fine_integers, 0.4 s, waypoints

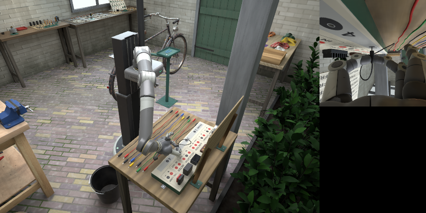R 582 -353 65, 31 78 -54, -90 42 8, 5, tips 0 -16 158, 30 95 177, 0 11 161, -30 95 177. Base. Camera 973 -1177 1039, -43 68 -59, 84 54 1
58193,-35322,6485,-11665,19129,7290,467,0,-1649,15802,3034,9451,17664,0,1148,16068,-3034,9463,17658,0,0,0

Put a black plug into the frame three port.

58078,-35525,6166,-11639,19110,7327,0,0,-546,15101,3034,9440,17672,0,-553,14971,-3034,9445,17656,5,0,7
